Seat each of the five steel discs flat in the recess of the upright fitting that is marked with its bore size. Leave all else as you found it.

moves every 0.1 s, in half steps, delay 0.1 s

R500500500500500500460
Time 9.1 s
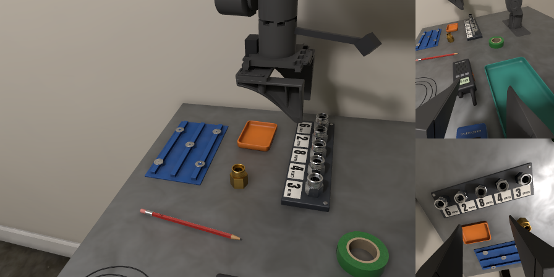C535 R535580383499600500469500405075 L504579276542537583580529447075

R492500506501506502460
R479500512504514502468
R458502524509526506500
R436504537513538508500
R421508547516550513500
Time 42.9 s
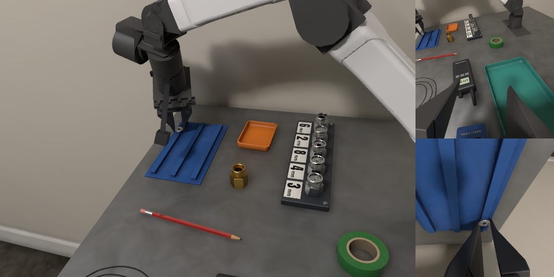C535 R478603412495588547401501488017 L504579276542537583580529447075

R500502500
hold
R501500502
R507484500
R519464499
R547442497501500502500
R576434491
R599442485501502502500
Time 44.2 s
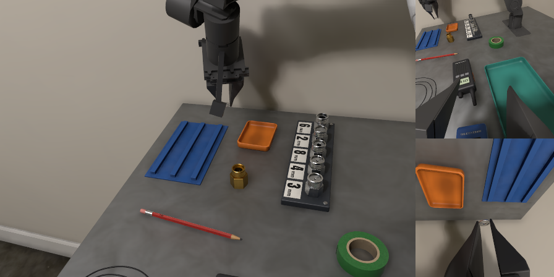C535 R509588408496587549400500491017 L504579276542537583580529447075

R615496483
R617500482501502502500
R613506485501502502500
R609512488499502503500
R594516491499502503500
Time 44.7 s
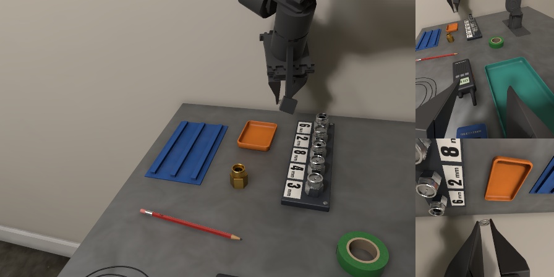C535 R536588405496587550400498494017 L504579276542537583580529447075

R578518492
R551520496501500502500
R532520497
R514514500
hold
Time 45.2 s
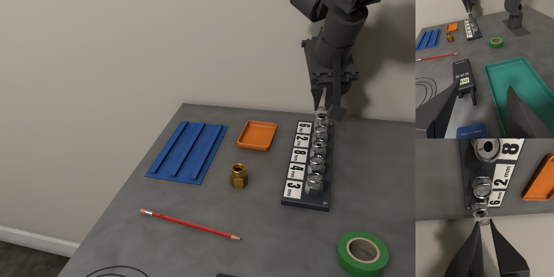C535 R550592403495587549400498495017 L504579276542537583580529447075

hold
hold
R497504499
R496508501
R497508499
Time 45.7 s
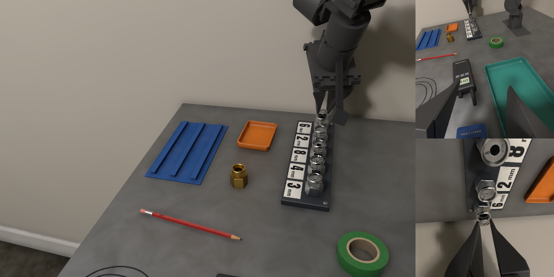C535 R550593403495587549400498495017 L504579276542537583580529447075

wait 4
R499500498
hold
hold
hold
R500500500500502500511
hold
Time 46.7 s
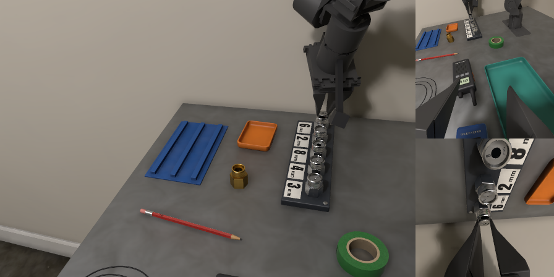C535 R550594403495587550400497494026 L504579276542537583580529447075

hold
R500500500500500500500
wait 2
R499482498
R496462498
R488438496
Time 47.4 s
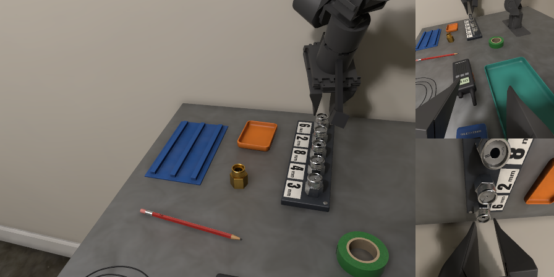C535 R550592403495587550400497494028 L504579276542537583580529447075

R482424495
R478428493
R477440492
R479462490
R480478492
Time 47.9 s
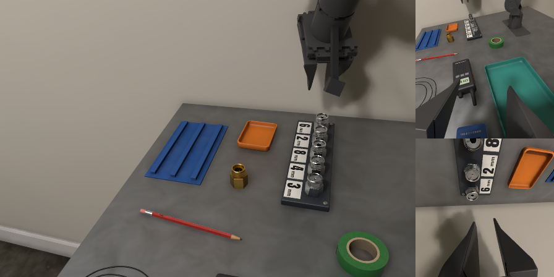C535 R545577402495587550400497494028 L504579276542537583580529447075

hold
R494496499
R500498500
hold
hold
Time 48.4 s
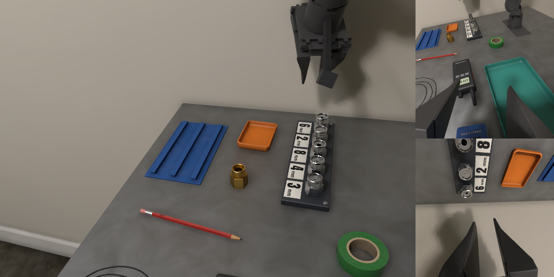C535 R543575401495587550400497494028 L504579276542537583580529447075

hold
hold
hold
hold
hold
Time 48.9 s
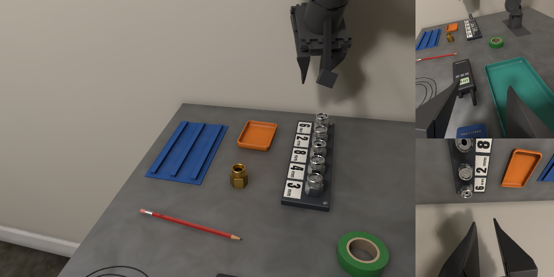C535 R543575401495587550400497494028 L504579276542537583580529447075

hold
hold
hold
hold
hold
hold
R502500499
done
